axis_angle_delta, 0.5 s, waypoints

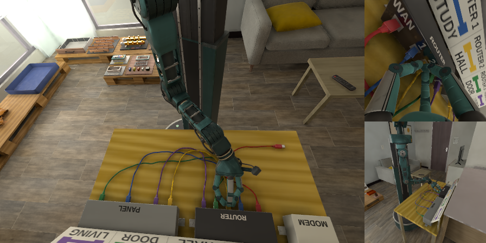R 322 394 46, 77 44 -46, 63 -64 44, 4, tips 0 -15 152, -1 0 150, -13 8 151. Base. Camera 453 368 684, -42 -39 -82, -57 82 -10

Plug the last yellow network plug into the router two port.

rotation: -0.23 0.91 0.33 0.6; gripper: 1.0; thumb: 0.0 -0.4 -0.1; index: 1.4 0.8 0.1; middle: -0.3 0.2 0.0
base: 0.0 0.0 0.0
